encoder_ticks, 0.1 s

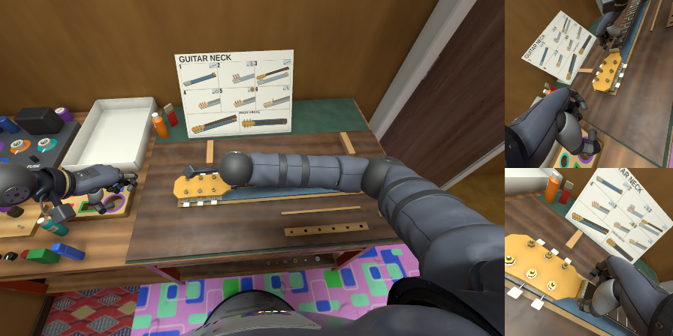R joints 54 21 -81 107 20 -92 84, 494 -11 933, 0 0 -100, 100 -8 0, 25, tips 15 19 125, 15 75 126, 6 44 71, -10 41 63, -21 39 57. L joints 69 81 -88 122 77 -39 0, 438 280 992, 0 0 -100, -74 68 0, 26, tips 16 -18 108, 16 -74 108, 6 -43 74, -10 -41 66, -21 -40 59. Torso joints 789. Base. Head -9 54. Camera 122 -11 1493, 58 -9 -81, -16 -99 0
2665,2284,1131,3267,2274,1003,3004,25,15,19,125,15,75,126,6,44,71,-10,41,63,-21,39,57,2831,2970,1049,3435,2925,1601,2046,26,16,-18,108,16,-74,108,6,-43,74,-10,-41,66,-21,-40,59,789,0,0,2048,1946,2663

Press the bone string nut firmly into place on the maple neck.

2667,2284,1133,3270,2276,1000,3004,29,15,16,125,15,78,126,6,44,71,-10,41,63,-21,39,57,2874,2924,1012,3379,3061,1591,1843,14,17,-28,106,17,-68,107,6,-43,74,-10,-41,66,-21,-40,60,788,0,0,2048,1946,2663
